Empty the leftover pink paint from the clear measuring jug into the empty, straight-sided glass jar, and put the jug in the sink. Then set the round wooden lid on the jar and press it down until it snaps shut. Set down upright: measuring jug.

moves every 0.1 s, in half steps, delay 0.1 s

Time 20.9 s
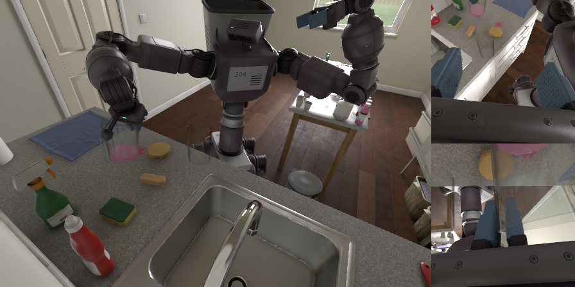C537 R437600403500591542403490522011e404550464 L577522455407536492497514599094e658584461

R595488470484536507500
R595492468482534509500
R591496468479534513500
R588500471479532516500
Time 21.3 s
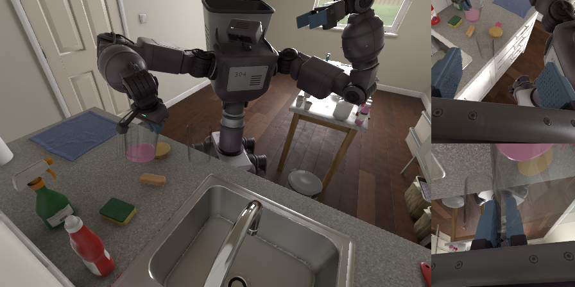C537 R456598397505595530412490546011e408550457 L577522455407536492497514599094e658584461

R585502479476528518500
R583502489476522520500
R574498507473516524500e528486468
R563496523473510526500e524482478
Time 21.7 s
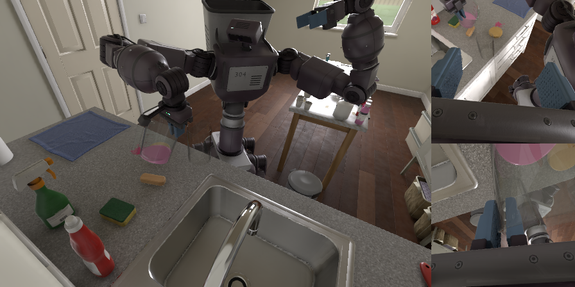C537 R473599393496599514424488563010e414550449 L577522455407536492497514599094e658584461

R551492536471506527500e521482484
R540492536472502530500e524484480
R531494530474500530500
R524494523474500530500
